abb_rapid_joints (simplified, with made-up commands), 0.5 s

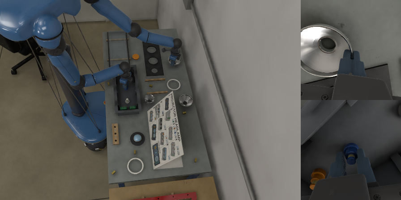R joints -42 2 95 1 -96 47, 354 33 46, 0 2 -100, -8 -100 -2, 23. L joints 14 39 40 0 -80 -18, 628 349 56, 0 -1 -100, -8 -100 1, 3. Torso joints 784. Base. Camera 761 -923 1587, -11 50 -86, 95 30 6
T_ROB_R: MoveAbsJ [-41.8,1.7,95.4,0.7,-96.3,46.6], v10, fine, tool0;
T_ROB_R: g_MoveTo 23.2;
T_ROB_L: MoveAbsJ [13.8,39.5,40.3,0.4,-80.0,-18.5], v10, fine, tool0;
T_ROB_L: g_MoveTo 3.5;
Set_torso [784.4];
Set_base [0.0,0.0,0.0];

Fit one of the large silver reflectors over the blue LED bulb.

T_ROB_R: MoveAbsJ [-40.0,1.4,101.4,0.8,-102.0,44.9], v80, fine, tool0;
T_ROB_L: MoveAbsJ [12.0,33.8,55.8,0.5,-89.7,-16.7], v150, fine, tool0;
T_ROB_L: g_MoveTo 0.3;
Set_base [-0.1,0.0,0.0];
